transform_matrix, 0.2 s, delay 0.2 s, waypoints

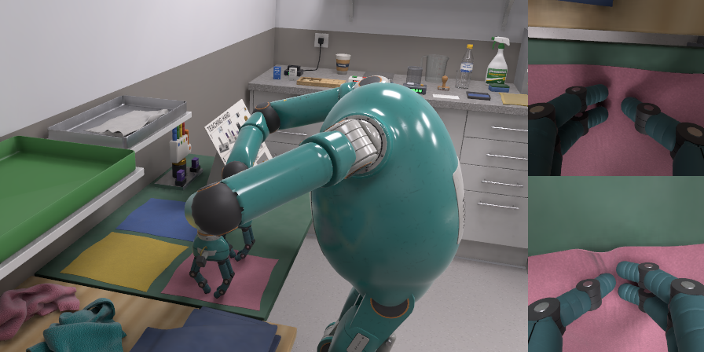R 338 67 15, -1 0 -100, -100 -3 1, 1, tips 0 -9 143, 12 9 145, -12 9 145. L 329 254 16, -4 -1 -100, 100 4 -4, 11, tips 0 13 144, 12 -15 146, -12 -14 146. Base. Camera -131 1350 776, 27 -89 -36, -95 -31 3
right matrix: 0.030 -0.999 -0.012 0.338 -1.000 -0.030 -0.005 0.067 0.004 0.012 -1.000 0.015; gripper: 0.001; thumb: 0.000 -0.009 0.143; index: 0.012 0.009 0.145; middle: -0.012 0.009 0.145
left matrix: -0.037 0.999 -0.036 0.329 0.999 0.037 -0.006 0.254 -0.005 -0.036 -0.999 0.016; gripper: 0.011; thumb: 0.000 0.013 0.144; index: 0.012 -0.015 0.146; middle: -0.012 -0.014 0.146
base: 0.000 0.000 0.000

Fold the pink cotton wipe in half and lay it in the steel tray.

right matrix: 0.039 -0.999 -0.006 0.338 -0.999 -0.039 0.003 0.067 -0.004 0.006 -1.000 0.018; gripper: 0.012; thumb: 0.000 -0.017 0.145; index: 0.012 0.016 0.147; middle: -0.012 0.016 0.147
left matrix: -0.038 0.999 -0.021 0.329 0.999 0.038 -0.005 0.255 -0.004 -0.021 -1.000 0.019; gripper: 0.030; thumb: 0.000 0.027 0.147; index: 0.012 -0.023 0.149; middle: -0.012 -0.022 0.148
